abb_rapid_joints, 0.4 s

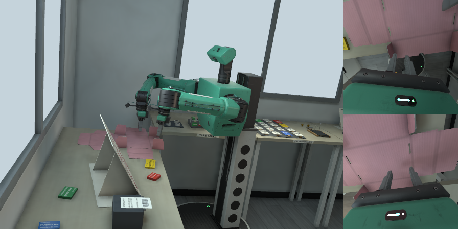R joints 88 52 -97 120 -95 83 -104, 485 -217 69, -1 1 -100, -12 -99 -1, 48. L joints 98 9 -103 118 86 -78 82, 399 -55 92, 11 1 -99, -46 -89 -6, 23. Torso joints 576. Base. Camera 942 1789 737, -30 -92 -26, -95 28 12
T_ROB_R: MoveAbsJ [87.9,52.0,-96.9,120.4,-95.0,82.8,-104.2], vmax, fine, tool0;
T_ROB_R: g_MoveTo 48.1;
T_ROB_L: MoveAbsJ [98.4,8.9,-102.9,118.2,85.7,-78.3,82.0], vmax, fine, tool0;
T_ROB_L: g_MoveTo 23.0;
Set_torso [576.1];
Set_base [0.0,0.0,0.0];

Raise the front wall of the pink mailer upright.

T_ROB_R: MoveAbsJ [84.3,49.7,-99.9,114.5,-99.4,77.7,-106.9], vmax, fine, tool0;
T_ROB_L: MoveAbsJ [99.9,7.0,-104.3,122.5,80.5,-78.2,72.3], vmax, fine, tool0;
T_ROB_L: g_MoveTo 32.0;
Set_torso [577.1];
Set_base [-0.1,0.0,0.0];
